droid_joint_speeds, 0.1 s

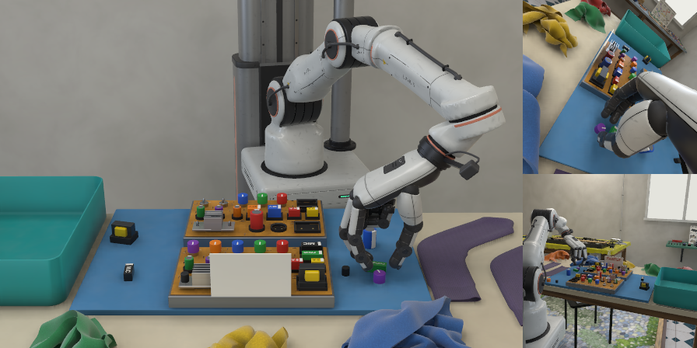R joints -10 49 51 -74 121 77, 734 -4 58, 0 0 -100, -30 -95 0, 26, tips 21 43 176, 34 90 178, 9 90 178, -14 57 93, -30 56 84. Torso joints 363. Base. Camera 1850 -422 684, -91 17 -37, 19 98 -1

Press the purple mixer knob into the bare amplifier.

[-0.01, -0.06, 0.25, 0.17, -0.38, 0.30, 0.81, 0.000, 0.000, 0.000, 0.000, 0.000, 0.000, 0.000, 0.000, 0.000, 0.000, 0.000, 0.000, 0.000, 0.000, 0.000, 0.000, 0.000, 0.000, 0.00]
